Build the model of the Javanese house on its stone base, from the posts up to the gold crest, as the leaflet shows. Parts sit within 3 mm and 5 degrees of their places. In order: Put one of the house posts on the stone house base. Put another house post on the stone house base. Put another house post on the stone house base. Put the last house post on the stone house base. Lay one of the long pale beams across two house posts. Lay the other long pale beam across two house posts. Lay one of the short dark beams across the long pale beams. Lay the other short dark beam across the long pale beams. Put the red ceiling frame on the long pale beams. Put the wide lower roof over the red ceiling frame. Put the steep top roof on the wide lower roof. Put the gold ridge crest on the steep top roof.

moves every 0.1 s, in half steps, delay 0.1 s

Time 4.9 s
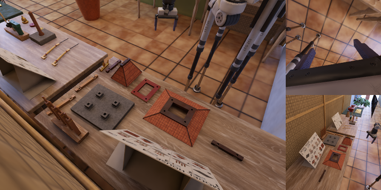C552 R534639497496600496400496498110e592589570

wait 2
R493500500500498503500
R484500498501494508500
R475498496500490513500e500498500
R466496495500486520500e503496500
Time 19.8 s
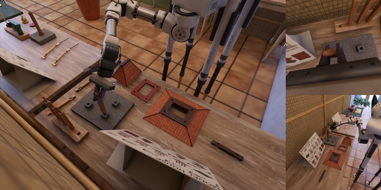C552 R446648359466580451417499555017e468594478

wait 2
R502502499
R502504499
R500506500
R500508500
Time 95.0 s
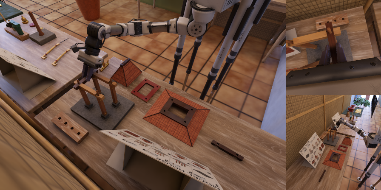C552 R428641388467582452417499556017e489632487

hold
hold
hold
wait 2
R504490507
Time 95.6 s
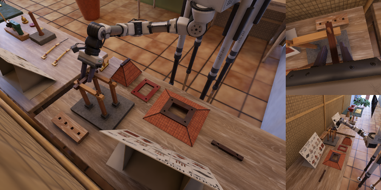C552 R428642388467581452417499556036e489632487

R510476513500498500500
R526456518500496500500
R545444516500492500500
R570450498500484500500
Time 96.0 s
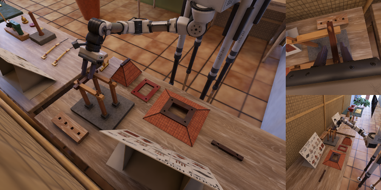C552 R431637390468581452416499555036e489630489

R588464474500478500500
R598474459502474499500
R600476454501472497500
R598476455499472498500
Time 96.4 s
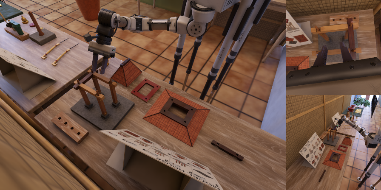C552 R449628386475581448409499542036e489627490

R598478455499472498500e492498470
R601480455500472500500e491496464
R601480455500472500500
R599480456499472498500
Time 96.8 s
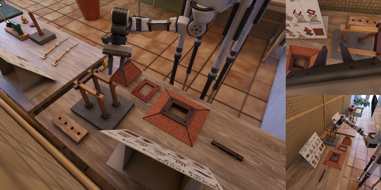C552 R471623376487581444402499522036e487625484

R598480455499470498500
R598486455500470500500
R601494455500472500500
R602504457500472500500
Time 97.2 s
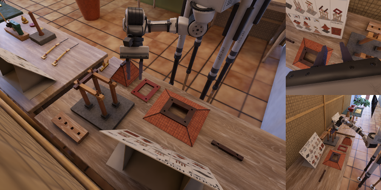C552 R492619366499581442400499500036e485622474

R600512458499472498500e500508443
R598522459499472498500e503516443
R596532458500472500500e505516443
R592542460500474500500e507520443
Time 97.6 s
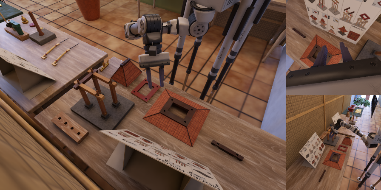C552 R514621356512581443402499479036e485623462

R589548462500476500500
R586554466499476498500
R585560467499476498500
R582562466500476500500
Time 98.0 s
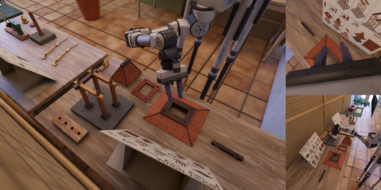C552 R534632347522581446408499461036e487628450

R582562466500476500500
R582562466499478498500
R583560468499478498500
R583560468500476500500
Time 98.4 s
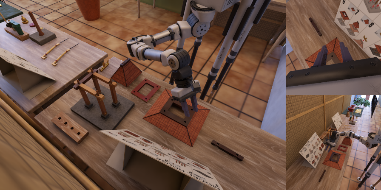C552 R552646339532581451416500445036e491634439

R580562467500476500500e532532443
R580562467500478500500
R581562469500478500500
R581562469499478498500
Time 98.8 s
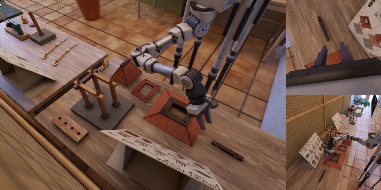C552 R569659332540582458427500431036e497640427

R578564468499480498500
R569562468500484500500
R558556472500488500500
R539542480
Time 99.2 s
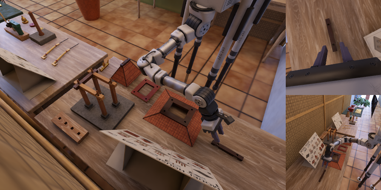C552 R586673324546581465439500421036e506645415

R521528488498498501500
R508512493
R501504497500500500500
hold
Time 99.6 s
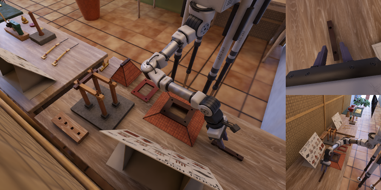C552 R592680321547581466441499419036e510647412

hold
R504506500
R510514497
R519526489
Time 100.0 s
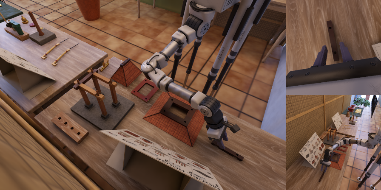C552 R592680321547581466441500419036e510647412

R524534485497500499500
R524536485
R520532487
R515526490
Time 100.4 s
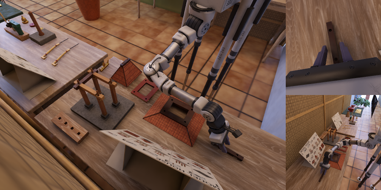C552 R597687318547581465441499419036e514650409

R510518492
R505508497
hold
hold
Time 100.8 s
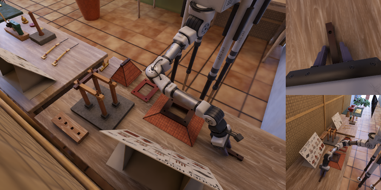C552 R599691316547581465441499419036e516652408

R500500500500500500464
hold
hold
hold
hold
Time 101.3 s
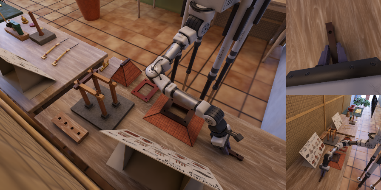C552 R599691316547581465441499419018e516652408

hold
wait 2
R500486500
R498472501
R484454504500504500500
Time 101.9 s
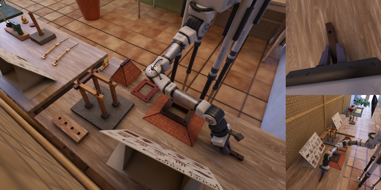C552 R599689316547581465441499419017e516651408

R467442511500510500500e477482513
R440442520500518500500e462486535
R415450529500524500500e451488552
R404456533500528500500e448490563
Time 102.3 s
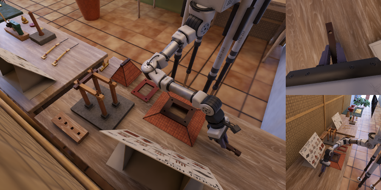C552 R589677320543581460433499426017e511648411

R401460532502530499500e454492562
R401462532503530501500
R402462534501530502500
R400460535500530500500
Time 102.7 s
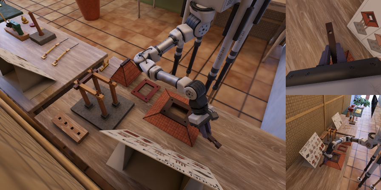C552 R568669328533581452418499442017e500646426

R399462533500530500500
R399462533500530500500
R399462533502530499500
R400460535502530499500
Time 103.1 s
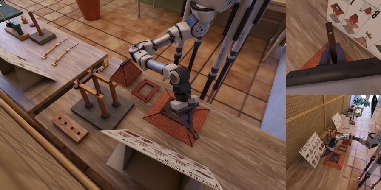C552 R546660336521581445407499463017e493643441

R400462535501530502500e484488557
R400462535501528502500
R400462535500530500500
R400462535500530500500
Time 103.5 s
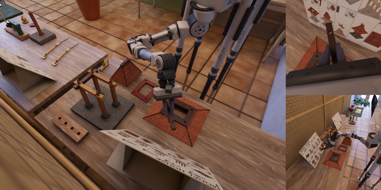C552 R524651344509581442401500484017e489640454

R400462535500530500500
R399462536501530502500
R399462536501530502500
R399460536500530500500
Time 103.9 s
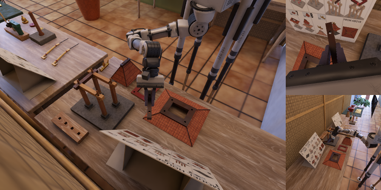C552 R502643352495581442400499507017e487635465

R400462537500530500500
R400462537500530500500
R400462537500530500500e497478524
R400460537500532500500e498478517
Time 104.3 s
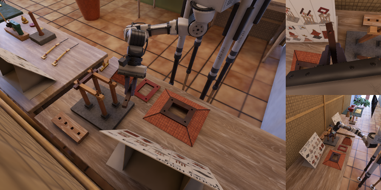C552 R483636360484581443404500526017e486630473

R400462537501530502500
R406468536501528502500
R417478532500526500500
R444496519500518500500
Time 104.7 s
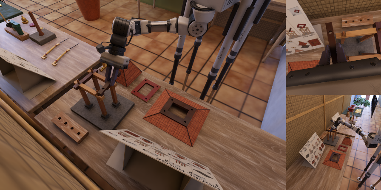C552 R460627369471581449413500549017e486624477

R473510508501508502500
R490512503
R497506502498502501500
R498504501
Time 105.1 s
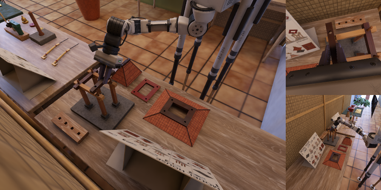C552 R454628371468581451416499555017e486624478

R500502500500500500500
R500500500
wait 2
R500502500
R501504502
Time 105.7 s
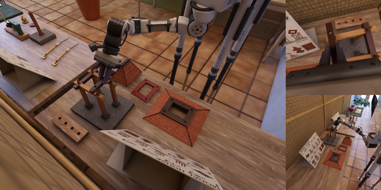C552 R454628371468581451416500555017e486624478

R499506503498500501500
R499506503
R501508502
R500510500
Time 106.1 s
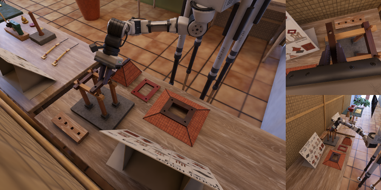C552 R453629372467580451416500555017e486625479

R500510500
R500510500
R500510500
R500510500
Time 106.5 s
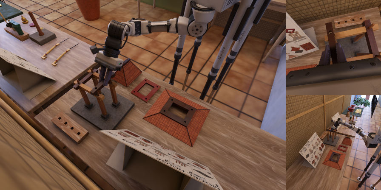C552 R453632372467581451416500555017e487627480

R500510500
R500508500
R500508500
R500510500
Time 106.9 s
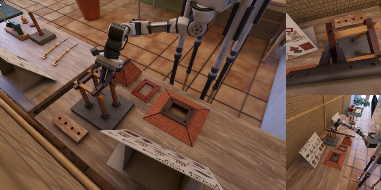C552 R453634372467580451416500555017e487628480

R500510500
R500510500
R500512500
R500512500
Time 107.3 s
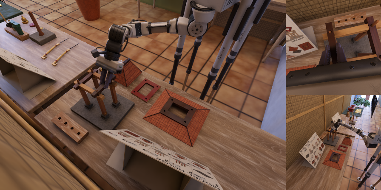C552 R453636372467580451416500555017e487629480

R500510500
R500508500
R500508500
hold
